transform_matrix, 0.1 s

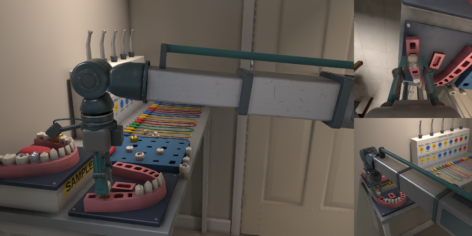R 805 158 922, 0 0 -100, 21 -98 0, 25. Base. Camera 538 674 1241, 19 -94 -30, -98 -20 -1
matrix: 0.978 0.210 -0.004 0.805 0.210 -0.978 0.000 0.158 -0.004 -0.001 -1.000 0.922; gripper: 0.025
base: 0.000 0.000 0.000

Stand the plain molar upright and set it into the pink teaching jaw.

matrix: 0.978 0.210 -0.003 0.805 0.210 -0.978 0.000 0.158 -0.003 -0.001 -1.000 0.904; gripper: 0.015
